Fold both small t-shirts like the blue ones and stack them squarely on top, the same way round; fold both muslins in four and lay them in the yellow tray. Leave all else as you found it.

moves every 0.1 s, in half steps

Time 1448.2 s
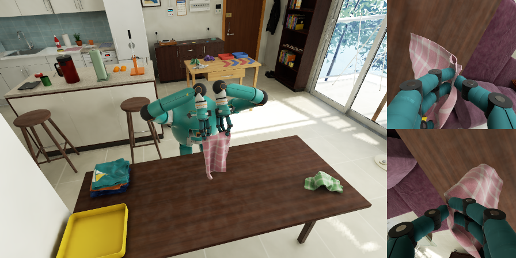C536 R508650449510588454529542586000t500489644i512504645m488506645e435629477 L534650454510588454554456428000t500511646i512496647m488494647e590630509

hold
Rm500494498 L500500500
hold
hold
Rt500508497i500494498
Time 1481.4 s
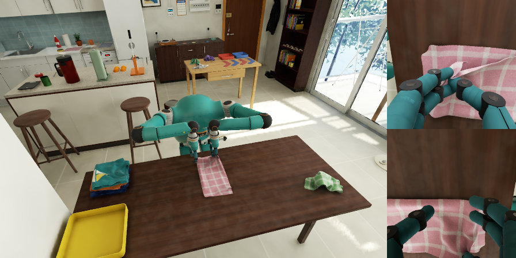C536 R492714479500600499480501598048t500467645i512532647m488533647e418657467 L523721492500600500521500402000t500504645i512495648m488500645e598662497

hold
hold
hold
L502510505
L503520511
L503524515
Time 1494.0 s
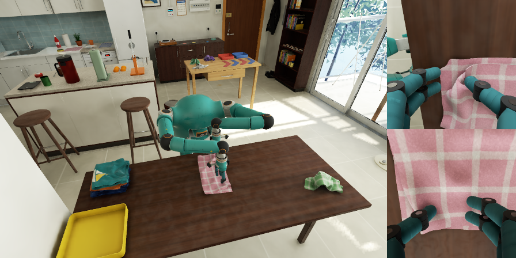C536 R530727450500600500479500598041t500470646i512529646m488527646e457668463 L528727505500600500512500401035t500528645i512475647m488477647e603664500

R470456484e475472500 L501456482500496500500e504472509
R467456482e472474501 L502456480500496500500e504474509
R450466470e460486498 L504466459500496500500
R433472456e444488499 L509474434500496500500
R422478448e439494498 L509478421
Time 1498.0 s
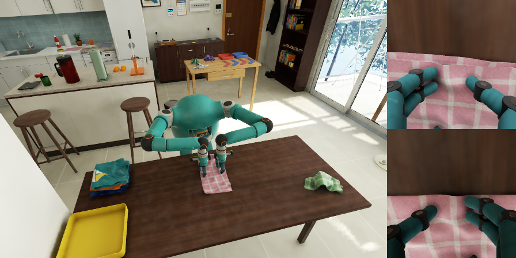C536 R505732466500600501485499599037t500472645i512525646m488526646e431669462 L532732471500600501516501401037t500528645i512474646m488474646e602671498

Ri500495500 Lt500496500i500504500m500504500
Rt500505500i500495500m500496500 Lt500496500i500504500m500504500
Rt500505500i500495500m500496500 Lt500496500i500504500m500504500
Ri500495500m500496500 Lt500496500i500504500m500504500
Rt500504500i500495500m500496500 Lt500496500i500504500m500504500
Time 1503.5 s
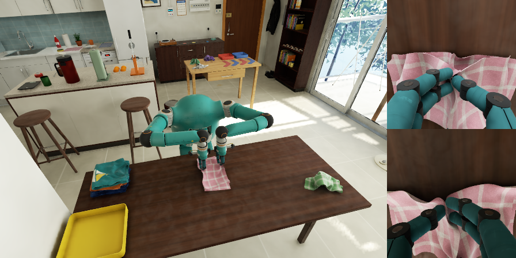C536 R504717465500600499483501598000t500484645i512500646m488503646e430662463 L532717470500600500517500401000t500509645i512494647m488496647e601663499

R502446496496496500500e501466507 L503448499496494500500
R500446496496496500500e501472507 L501446498496494500500
R500446496496496500500e498472508 L501446498496496500500
R501440494496496498500 L500442496495498497500
R501436494494498499500 L501436494495498497500
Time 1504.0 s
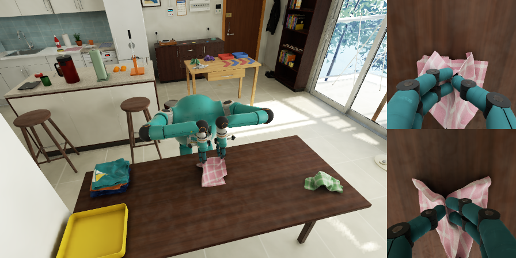C536 R505702463501600495479505598000t500484645i512500646m488503646e430654465 L532702469501600495520495402000t500509645i512494647m488496647e600655501

R501436494494500499500 L501436494494500499500
R501434494494502499500 L502436492494500499500
R502434492494500499500 L502436492494500499500
R501440494496500500500e505468512 L501440494
R500464496497500501500 L502464496498500499500
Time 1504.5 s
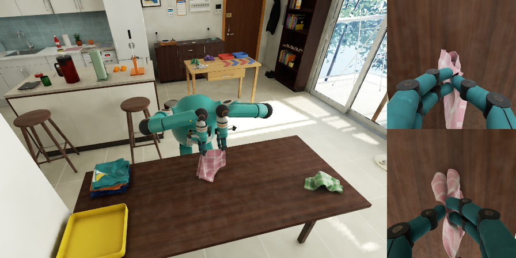C536 R505685462502599490480510597000t500484645i512500646m488503646e431646468 L532685468502600490521490403000t500509645i512494647m488496647e598647502

L501486498498500499500
R501500498
R500500500
hold
hold
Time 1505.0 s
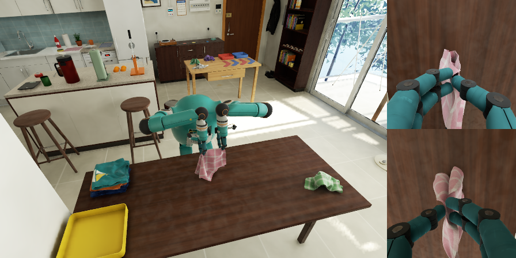C536 R505685462502599490479510597000t500484645i512500646m488503646e432645469 L533685467502599490520490403000t500509645i512494647m488496647e598647502

hold
hold
R498498499
hold
hold
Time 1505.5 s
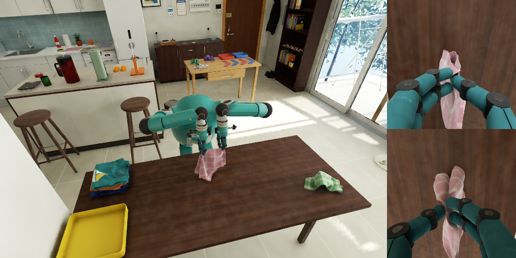C536 R505684462502599490479510597000t500484645i512500646m488503646e432645469 L533685467502599490520490403000t500509645i512494647m488496647e598647502

hold
hold
hold
hold
hold
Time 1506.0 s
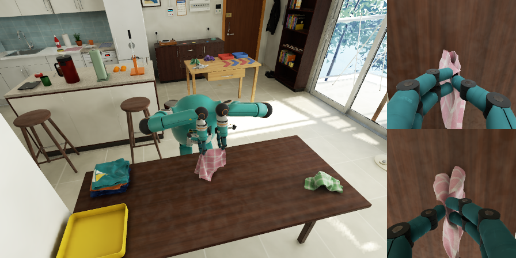C536 R505684462502599490479510597000t500484645i512500646m488503646e432645469 L533685467502599490520490403000t500509645i512494647m488496647e598647502

R497496501t500509497i500494497m500494497 L496496498498500499500
R497492501t500500499i500508500m500506500 L495492497
R496488500t500488500i500521500m500519500 L492488498496500500500
R496488498t500483500i500525500m500525500 L494488499
R496488498t500485501i500521500 L494488499e493480505
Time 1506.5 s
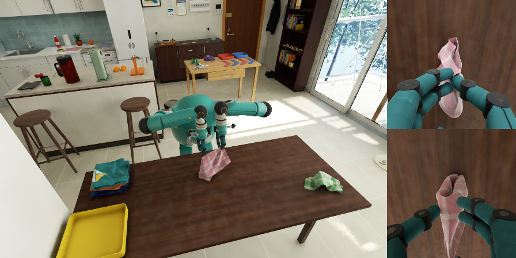C536 R504682461502599490479510597030t500473645i512519646m488521646e431644469 L531682467503599487520487403000t500509645i512495647m488496647e596645502

R491488500498500499500i500516500m500514500 L493486496496500498500e492476507
R463484493496500498500 L486474492490500497500e484466509
R430478486492500498500 L475462491486500497500e476464507
R413476484490500497500 L470454488485500499500
R411476483490500497500 L472452489483500498500
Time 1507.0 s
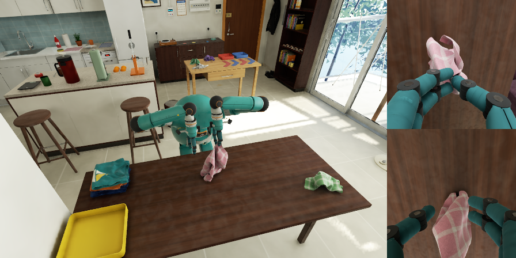C536 R489677458504599484480517596045t500468645i512531646m488531646e419643472 L526673464505597477520477405000t500509645i512495647m488496647e591637504

R413478484491500500500e420500534 L475454488484500496500
R415478485491500500500 L472454489484500496500
R415476485489500499500 L473454487483500498500
R413480484489500499500 L470456488483500498500
R416492486 L459458484483504502500
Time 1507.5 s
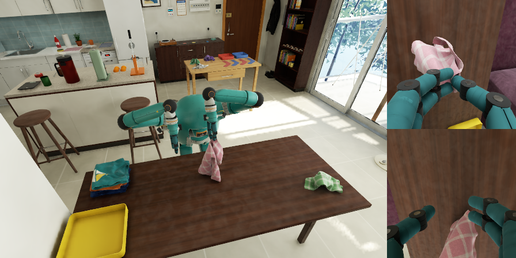C536 R466671454506596474480526594046t500468645i512531646m488531646e398645482 L518661461507593463519462409000t500508645i512495647m488496647e583630504

R418504487 L445462479482506508500
R418510487 L440464476482508513500
R419512490 L440464476482508513500
R421512491 L440464476482508513500
R419512490 L437464477482510513500
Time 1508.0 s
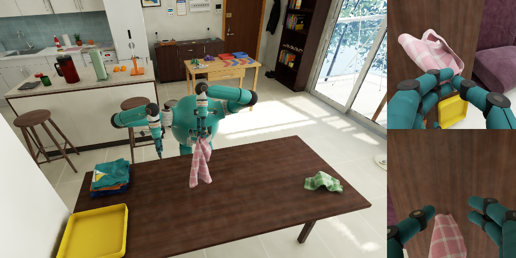C536 R444674451505597474480526594046t500468645i512531646m488531646e383650494 L502651454494585448517450415000t500509645i512495646m488496647e574627503

R419512490 L440464476482510513500
R424510493 L444466478483508511500
R453506495 L464478487489504508500
R483502498
hold
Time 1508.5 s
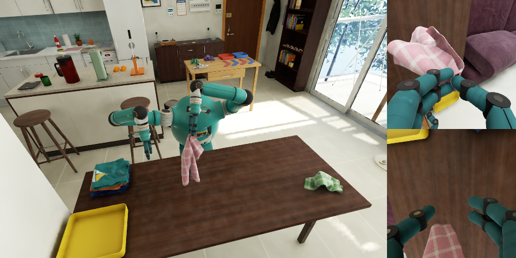C536 R432676449505597474480526594046t500468645i512531646m488531646e375653504 L492645450486579440517443420000t500509645i512495646m488496647e567626503

hold
L500500500
hold
hold
hold
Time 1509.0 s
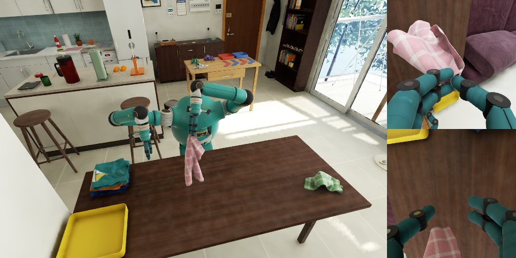C536 R432676449505597474480526594046t500468645i512531646m488531646e375653504 L492645450486579440517443420000t500509645i512495646m488496647e568626503

hold
hold
hold
hold
hold
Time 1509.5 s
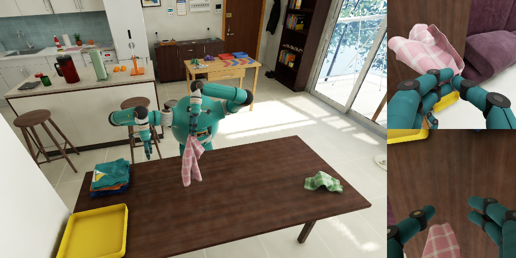C536 R432676449505597474480526594046t500468645i512531646m488531646e375653504 L492645450486579440517443420000t500509645i512495646m488496647e568626503

hold
hold
hold
hold
hold
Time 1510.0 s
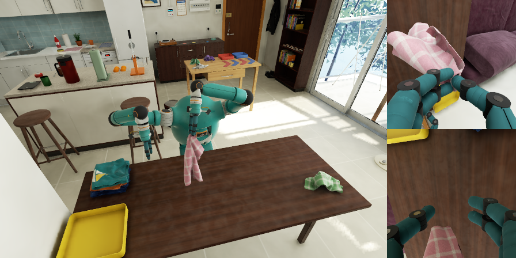C536 R432676449505597474480526594046t500468645i512531646m488531646e375653504 L492645450486579440517443420000t500509645i512495646m488496647e568626503

hold
hold
hold
hold
hold
